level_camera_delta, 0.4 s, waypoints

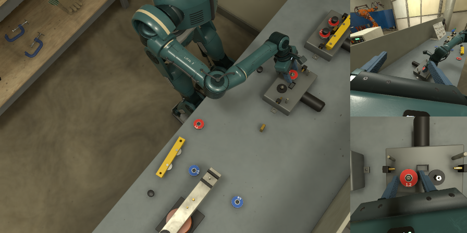R 342 1367 703, 38 90 -20, -47 0 -88, 55. L 435 1063 958, 8 16 -98, -94 34 -2, 110. Base. Camera 1438, -10 93 36, 99 11 0

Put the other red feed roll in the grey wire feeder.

R475466488500500501510 L500500500 B500500500
